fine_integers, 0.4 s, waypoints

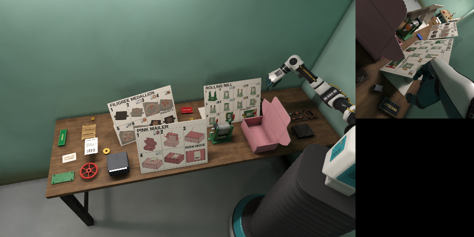R 456 -536 228, 10 -10 -99, 53 85 -3, 22, tips 15 21 124, 15 72 125, 6 44 74, -10 40 66, -21 39 60. Base. Camera 395 832 1319, 32 -55 -77, -84 -53 3
45635,-53636,22777,8280,29037,-1062,2163,1472,2132,12427,1481,7225,12505,621,4366,7428,-988,4017,6585,-2134,3933,5959,0,0,0

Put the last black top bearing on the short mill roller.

42627,-52501,7583,3870,27698,-661,2189,1486,2112,12429,1453,7243,12504,614,4335,7401,-989,4018,6591,-2107,3936,5968,-6,-1,-3
